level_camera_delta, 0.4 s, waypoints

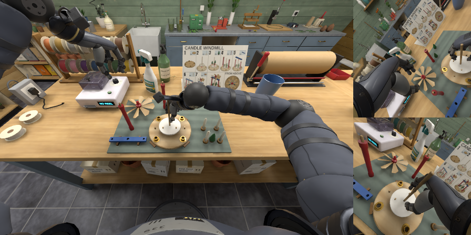R -30 394 359, -23 97 -4, -24 -2 97, 38, tips 15 20 124, 24 73 126, 7 73 125, -10 40 66, -21 39 60. L -226 214 410, 0 100 0, -46 0 -89, 38, tips 15 -20 125, 24 -73 125, 6 -73 125, -10 -40 66, -21 -39 60. Base. Head -3 49. Camera 524, 0 75 66, 100 0 0

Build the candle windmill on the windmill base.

R502460502500500500501t500500501i500500500m500500500r500500500l501500500 L500500500500500500501t500500500i500501500m500500500r500500500l500500500 B500500500 E499500
